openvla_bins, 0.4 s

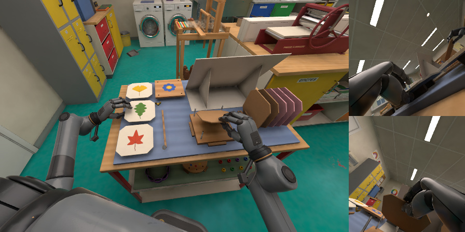R 182 19 488, -44 -32 84, -7 -92 -39, 0, tips 16 40 123, 24 54 124, 6 53 124, -13 51 121. L -234 -32 668, 76 -6 64, -37 77 52, 21, tips 17 -28 124, 25 -65 124, 6 -65 124, -14 -66 121. Base. Head 17 48. Camera 519, 0 -67 -74

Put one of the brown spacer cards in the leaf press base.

124 136 162 127 129 117 0 128 128 128 128 128 128 128 128 128 128 128 128 128 128 128 128 128 128 54 128 128 128 128 128 128 128 128 128 128 128 128 128 128 128 128 128
